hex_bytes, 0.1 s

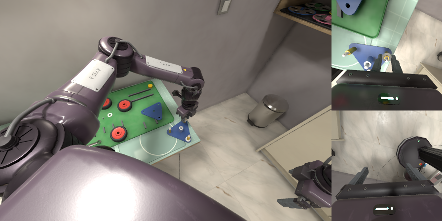R 406 500 49, -1 100 0, -70 0 -71, 110. L 108 626 395, 0 100 0, 77 0 64, 26. Base. Head 30 54. Camera 1472, 0 81 59, 100 0 0

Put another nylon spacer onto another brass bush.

8008008008008008000007FE802832800800800FF3800800800800800
